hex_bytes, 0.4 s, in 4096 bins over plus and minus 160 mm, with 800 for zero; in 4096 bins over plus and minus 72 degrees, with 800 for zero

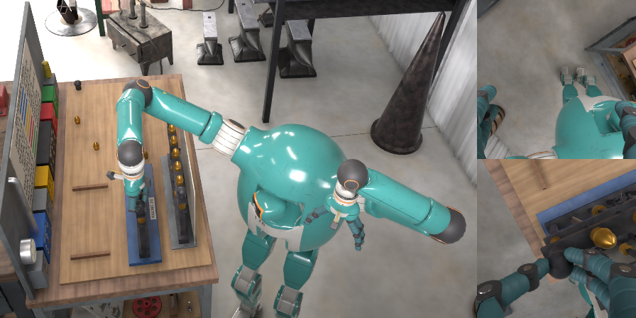R -228 1297 997, 1 100 4, 18 -5 98, 16, tips 0 -15 143, 12 16 145, -12 21 146. L 322 1171 830, 0 100 0, -89 0 45, 126, tips 0 75 145, 12 -74 147, -12 -74 147. Base. Camera 2446, 4 73 68, 100 -6 0

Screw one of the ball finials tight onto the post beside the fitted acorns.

8158028028067D3B7FFCF8007F380C80080D80980080D800800800800800800800000800800800800800800800800800800800800
